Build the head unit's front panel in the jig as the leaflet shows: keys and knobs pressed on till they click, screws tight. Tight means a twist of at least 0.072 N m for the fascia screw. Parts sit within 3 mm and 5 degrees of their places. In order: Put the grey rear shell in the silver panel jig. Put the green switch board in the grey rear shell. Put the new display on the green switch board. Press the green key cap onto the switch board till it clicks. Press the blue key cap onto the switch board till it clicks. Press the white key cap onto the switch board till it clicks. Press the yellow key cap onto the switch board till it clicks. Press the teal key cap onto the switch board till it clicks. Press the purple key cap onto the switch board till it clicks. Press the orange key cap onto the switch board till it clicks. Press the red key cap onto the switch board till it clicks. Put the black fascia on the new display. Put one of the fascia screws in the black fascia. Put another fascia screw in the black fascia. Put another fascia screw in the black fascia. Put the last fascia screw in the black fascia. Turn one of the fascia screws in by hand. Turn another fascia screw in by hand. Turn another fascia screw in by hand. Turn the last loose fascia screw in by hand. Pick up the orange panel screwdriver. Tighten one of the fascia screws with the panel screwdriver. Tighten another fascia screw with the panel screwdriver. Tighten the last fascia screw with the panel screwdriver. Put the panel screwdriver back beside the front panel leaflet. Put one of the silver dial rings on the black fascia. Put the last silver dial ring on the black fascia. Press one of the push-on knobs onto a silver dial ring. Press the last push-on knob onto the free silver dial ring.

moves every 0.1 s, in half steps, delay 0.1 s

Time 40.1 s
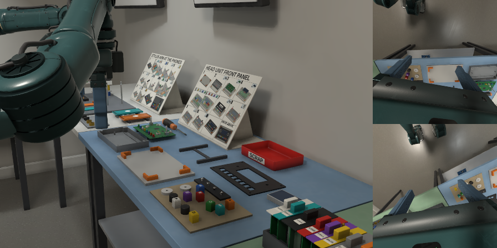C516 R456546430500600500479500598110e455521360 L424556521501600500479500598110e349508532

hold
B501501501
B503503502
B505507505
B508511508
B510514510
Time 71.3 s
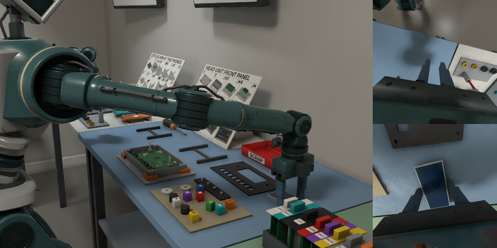C516 R566622496500600500584499554065e500550463 L401594649500600500452500588023e326542642

R500500500500500500460
R500500500500500500460
R500500500500500500490
R500492500500500500490
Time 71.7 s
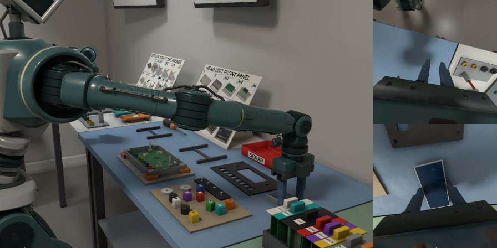C516 R566622496500600500584499554057e500550463 L401594649500600500452500588023e326542642

R500478500500500500490
R500454500
R499432502
R492426509
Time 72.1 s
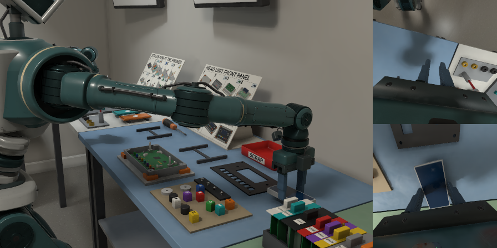C516 R567615496501600500584499555057e500548462 L401594649500600500452500588023e326542642

R475438519
R451460537
R430482554502502501500
R416494564
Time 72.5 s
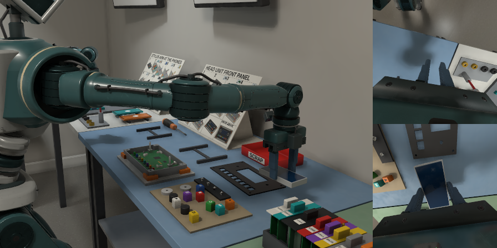C516 R559603501501600500584499554057e499542456 L401594649500600500452500588023e326542642

R409500567501502503500
R408500568499502502500
R410502569499504502500
R410502569e505494513
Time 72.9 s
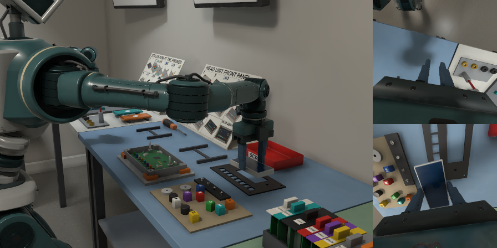C516 R540603516501600500585499553057e497542453 L401594649500600500452500588023e326542642

R410500569
R410498569502502501500
R412500566
R411500568499502502500
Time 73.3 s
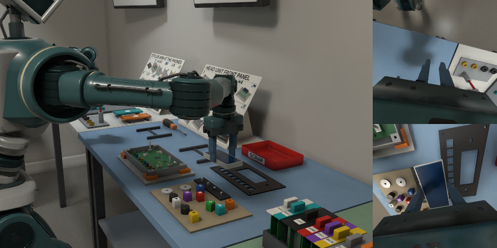C516 R521603530501600501586499551057e499542457 L401594649500600500452500588023e326542642

R411500568499502502500
R411500568502502501500e511498558
R412498566502502501500
R411498568500502500500
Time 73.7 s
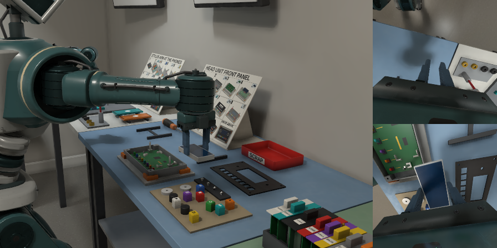C516 R501603545500600500587500550057e501542467 L401594649500600500452500588023e326542642

R411500568500502500500
R412502566500502500500
R415502566500502500500
R430512554
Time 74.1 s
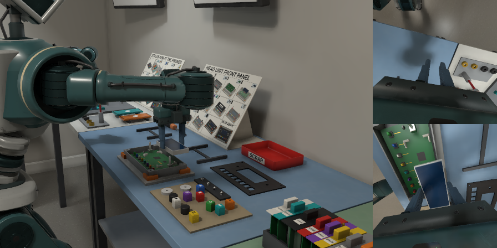C516 R482603559500600500587500548057e502543484 L401594649500600500452500588023e326542642

R452528535502502501500e492510548
R473536518
R491530506
R499520502
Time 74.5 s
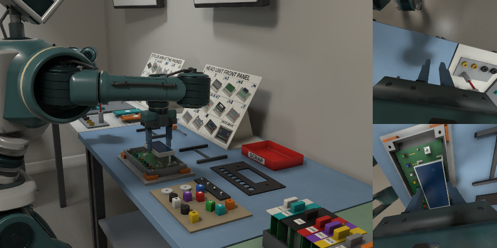C516 R473609566500600500588500547057e501545495 L401594649500600500453500588023e326542642

R502510501
R500504500
hold
hold
hold
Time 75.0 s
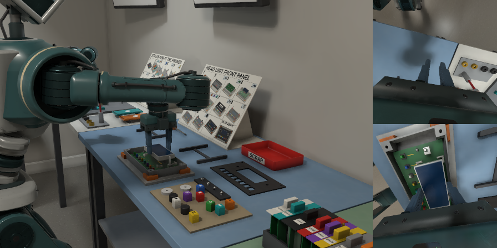C516 R473611566500600501588500548057e501547496 L401594649500600500452500588023e326542642

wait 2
R502502501
R502506501498500499500
R502512501
R501516503499502497500
R499518502
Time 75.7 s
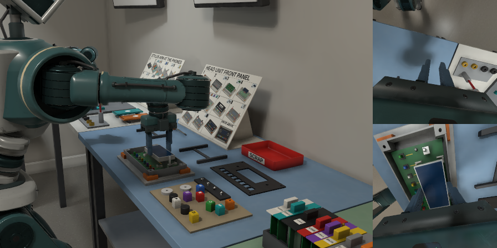C516 R473612566500600500588500548057e500547496 L401594649500600500452500588023e326542642

R500516500
R500510500
R500506500
R500504500
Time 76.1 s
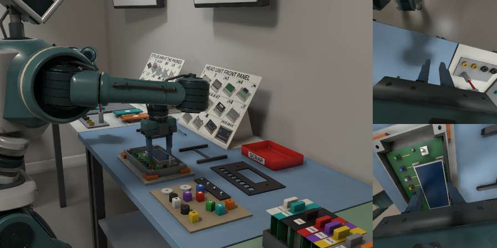C516 R473616567501600500588499547057e500549497 L401594649500600500452500588023e326542642

hold
hold
R498500499500500500514
R498500499500500500504
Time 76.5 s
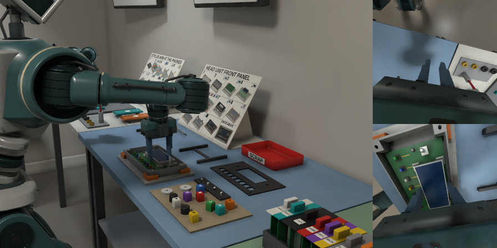C516 R473616567501600500588499547058e500549497 L401594649500600500452500588023e326542642

hold
hold
R500496500
R498488499
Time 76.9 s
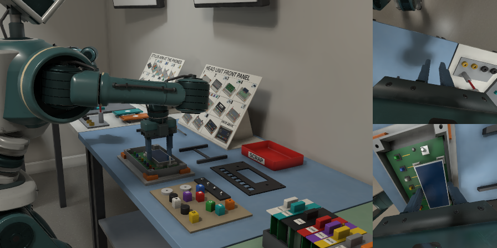C516 R473616566501600500588499547061e500549497 L401594649500600500452500588023e326542642

R500472500
R501458498500500500483
R510452482500498500500
R518456462500496500500
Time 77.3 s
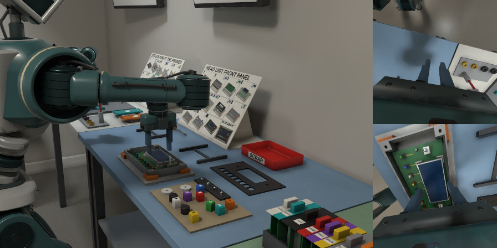C516 R473609566501600500588499547057e501547496 L401594649500600500452500588023e326542642

R532472435500492500500
R539490413499490502500
R546500403499488502500
R547500401500488500500
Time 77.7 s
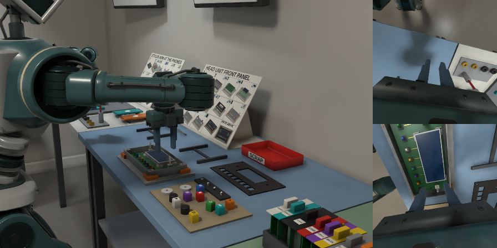C516 R481604550501600500585499552044e502543481 L401594649500600500452500588023e326542642

R546500403500490500500
R545500400500490500500e474490388
R545500400497488501500e467490398
R547500401497488501500e461492401
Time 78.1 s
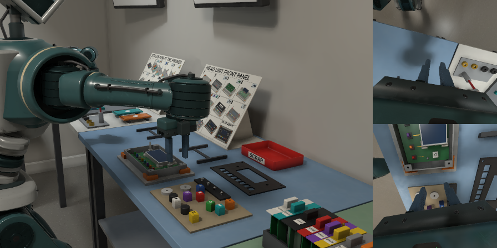C516 R491604529501600501580499559044e499542456 L401594649500600500452500588023e326542642

R547502401500490500500
R547500401500490500500
R546500403498488499500
R547500401498488499500
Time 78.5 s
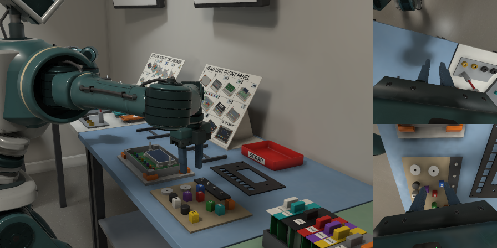C516 R501604508501600501575499566044e488541436 L401594649500600500452500588023e326542642

R545502405500490500500
R541506410499490502500
R530520434497492501500
R520534460498496499500
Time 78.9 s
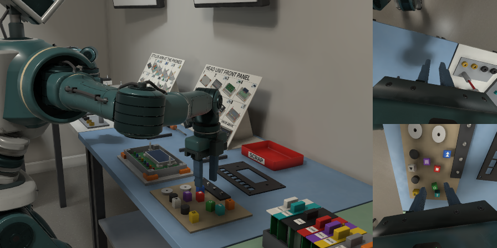C516 R510605488501600501570499571044e476541422 L401594649500600500452500588023e326542642

R510536482
R503526495
R499514502
R499506502
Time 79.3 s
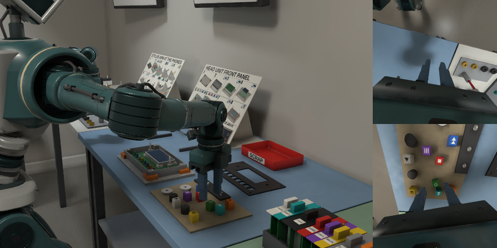C516 R512612485501600500569499572044e474541420 L401594649500600500452500588023e326542642

hold
hold
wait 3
R501506503500500500483
R502512504
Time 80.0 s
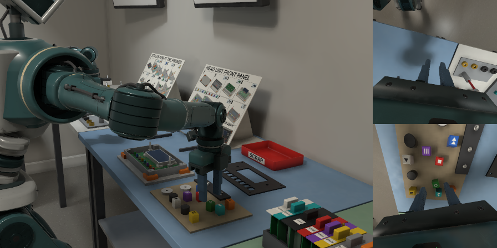C516 R512612485501600500569499572044e474541421 L401594649500600500452500588023e326542642

R502522501
R502528501
R501526503
R499518502
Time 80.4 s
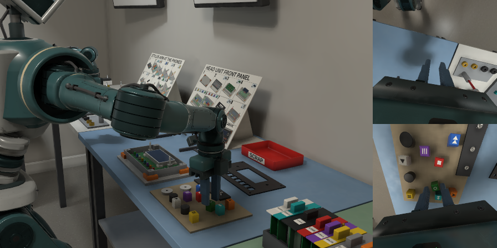C516 R512617485501600500569499572027e476541422 L401594649500600500452500588023e326542642

R498510499
hold
hold
R502500501502500501473
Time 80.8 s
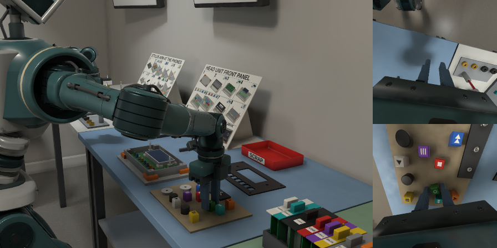C516 R512619485501600500569499572027e476541422 L401594649500600500452500588023e326542642

hold
hold
hold
R500496500
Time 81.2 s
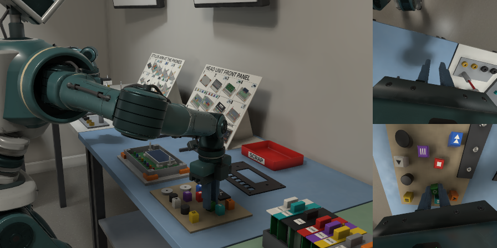C516 R512619485500600501569499572017e476541422 L401594649500600500452500588023e326542642

R500484500
R500470500
R500448500
R497430505
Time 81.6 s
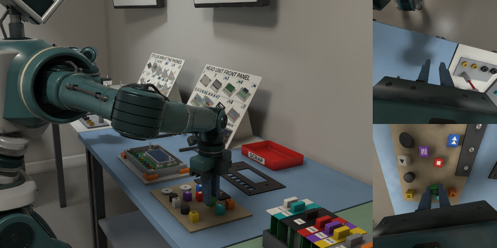C516 R512615485501600501569499572017e476541422 L401594649500600500452500588023e326542642

R487434520500502500500
R473452540500504500500
R459476564500506500500
R445494581499508502500
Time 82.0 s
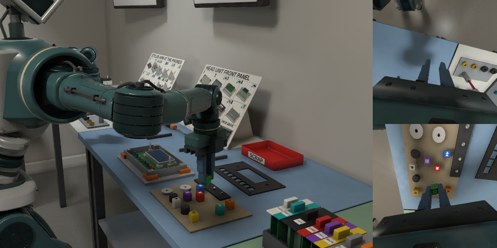C516 R508602491501600501571498571017e476540422 L401594649500600500452500588023e326542642

R440500590499508502500
R441500591500508500500e557498565
R441500591500510500500e555494576 Le499496502
R441500591502510501500e554496585
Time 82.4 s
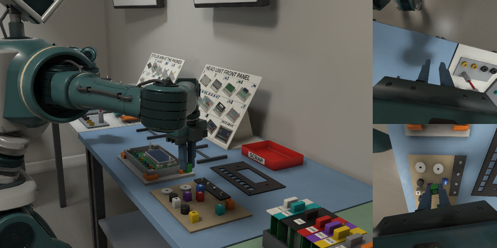C516 R496602510501600500575499566017e486541433 L401594649500600500452500588023e326542642

R440500590502508501500
R440498590500508500500
R440500590500510500500
R441500591502510501500
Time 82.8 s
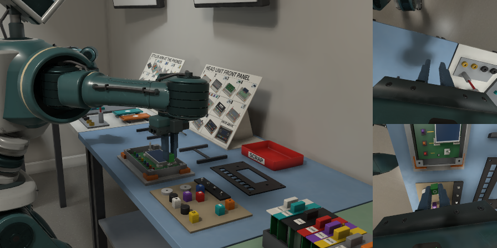C516 R483602530501600500579500561017e498541453 L401594649500600500452500588023e326542642

R441500591503508499500
R440500590503508499500e510496618
R440500590500510500500e502494619
R441500591500510500500
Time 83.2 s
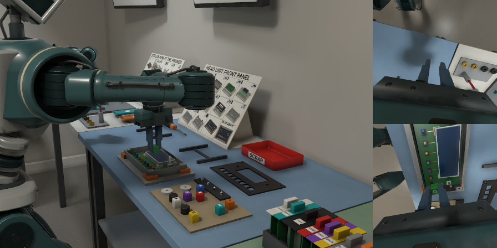C516 R470602549501600500583499556017e502542478 L401594649500600500452500588023e326542642

R441500591502508501500
R442500589503508499500
R443504585503508499500
R451510573502506501500
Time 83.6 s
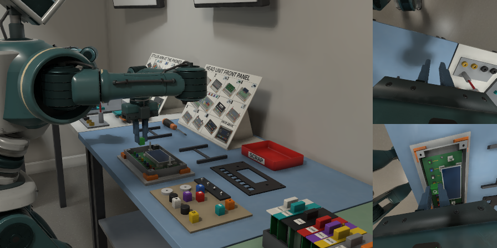C516 R457602569501600500587499550017e499542503 L401594649500600500452500588023e326542642

R468526551502504501500
R484542528
R494540508500502500500
R499528502
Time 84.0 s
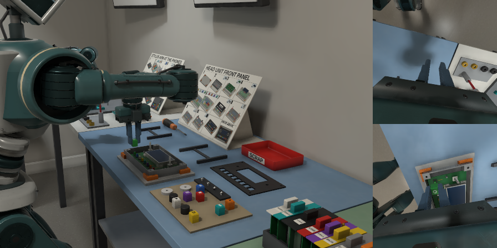C516 R451608578500600501588499548017e494546515 L401594649500600500453500588023e326542642

R500514500
hold
hold
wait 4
R502504501
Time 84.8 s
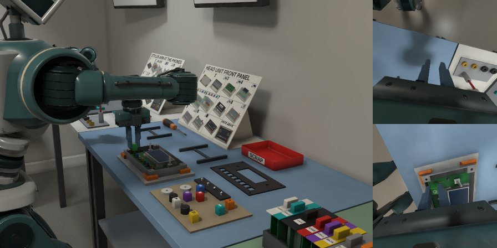C516 R450611578500600501588499547017e493548516 L401594649500600500452500588023e326542642

R503508502
R502514501500502500500
R502518501
R500520500
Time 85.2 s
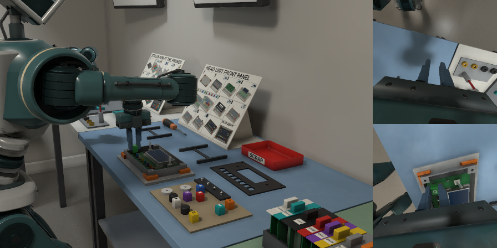C516 R451613578500600501589500546017e493549516 L401594649500600500452500588023e326542642

R500520500
R500516500
R501518498
R501518498
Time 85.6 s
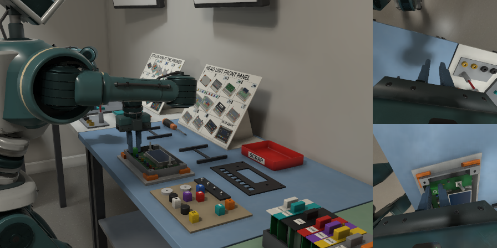C516 R451615578500600501589499546017e493550516 L401594649500600500452500588023e326542642

R501518498500500500500
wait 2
R501510498
R501504498500500500515
R501502498500500500508
R500500500
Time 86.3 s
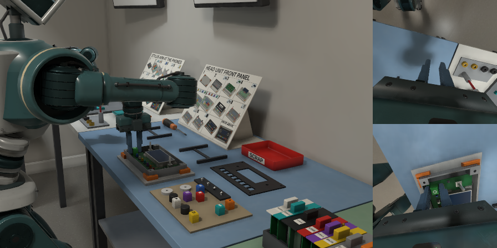C516 R451616578500600501589499546027e493550516 L401594649500600500452500588023e326543642

hold
R500498500
R500488500
R501474498500500500519
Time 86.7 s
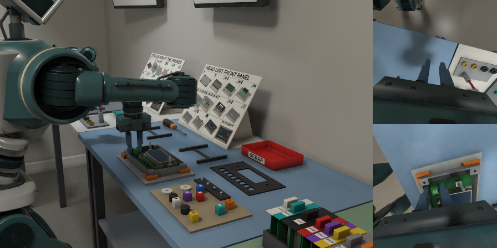C516 R451615578500600501589499546025e493550516 L401594649500600500452500588023e326542642

R507456493
R517448482
R533460457500498500500
R552480434
